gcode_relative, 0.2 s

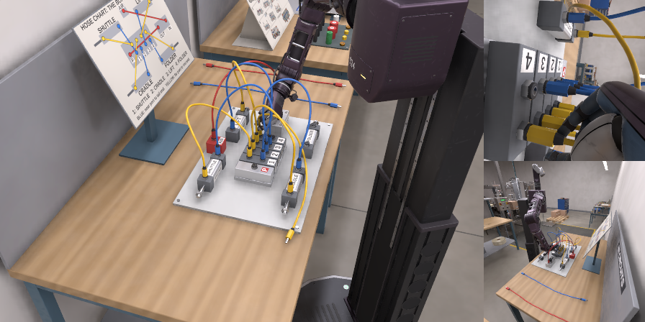R 247 -360 958, 77 4 -64, 1 100 6, 8, tips 13 25 104, 13 53 105, 5 37 62, -8 34 53, -18 33 49. Base. Camera 557 842 1839, -16 -75 -64, -98 21 -1

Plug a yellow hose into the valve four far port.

G91 G1 X-3.0 Y0.3 Z3.8 A0.0 B0.0 C0.0 S16.0
M100 (thumb) -0.3 1.4 0.1
M100 (index) -0.2 1.8 0.2
M100 (ring) -1.0 -0.1 3.9
M100 (little) -0.3 -0.1 2.7
